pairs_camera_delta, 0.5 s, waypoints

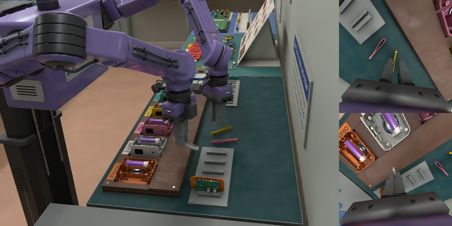R 33 73 1042, 6 90 44, 60 -39 70, 4. L 153 18 1214, 6 89 44, -53 -35 77, 18. Base. Camera 618, -6 -89 -44

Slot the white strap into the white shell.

R: position x=-38 y=+9 z=+51 rotation rx=-1.5 ry=-22.1 rz=-10.8 grip=-4 | L: position x=+3 y=+16 z=+8 rotation rx=+0.0 ry=+0.1 rz=-0.3 | base forward=+0 left=+0 turn_left=+0.0
